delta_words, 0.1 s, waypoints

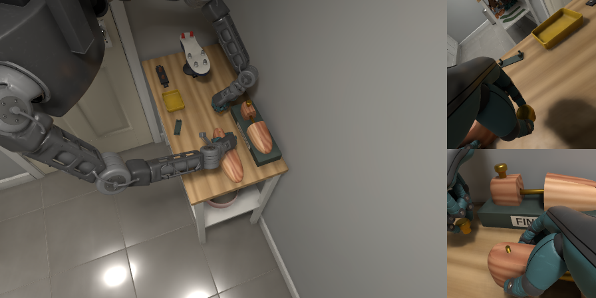R 33 1075 673, -24 75 62, 93 -1 36, 46, tips 16 13 125, 21 72 125, 4 74 125, -13 74 121. L 29 1047 806, 0 100 1, 95 0 30, 10, tips 15 -28 124, 16 -63 125, 6 -44 65, -10 -41 57. Base. Camera 1108, 3 87 50, 100 -4 0

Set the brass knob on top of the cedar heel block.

R right 0 tipaway 0 close 14t500524496i500488497m500492498r500498500 L left 2 up 34 near 73 cw 5 close 10t501490498i501510497m500500498r499499499 B500500500
